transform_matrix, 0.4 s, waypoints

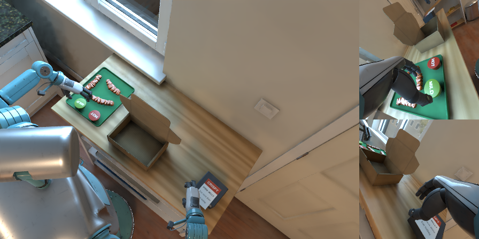R 389 -242 143, 15 30 -94, 76 58 30, 40, tips 15 19 124, 21 74 125, 4 74 125. L 305 421 76, 6 -6 -100, -70 71 -8, 69, tips 15 -5 124, 21 -89 126, 4 -89 125. Base. Camera 111 -280 1318, 36 23 -90, 75 -65 13
right matrix: -0.634 0.759 0.147 0.389 0.760 0.576 0.299 -0.242 0.142 0.302 -0.943 0.143; gripper: 0.040; thumb: 0.015 0.019 0.124; index: 0.021 0.074 0.125; middle: 0.004 0.074 0.125
left matrix: -0.710 -0.702 0.060 0.305 -0.704 0.707 -0.060 0.421 0.000 -0.085 -0.996 0.076; gripper: 0.069; thumb: 0.015 -0.005 0.124; index: 0.021 -0.089 0.126; middle: 0.004 -0.089 0.125
base: 0.000 0.000 0.000

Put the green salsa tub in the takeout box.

left matrix: -0.709 -0.702 0.059 0.301 -0.705 0.707 -0.062 0.421 0.002 -0.085 -0.996 0.024; gripper: 0.070
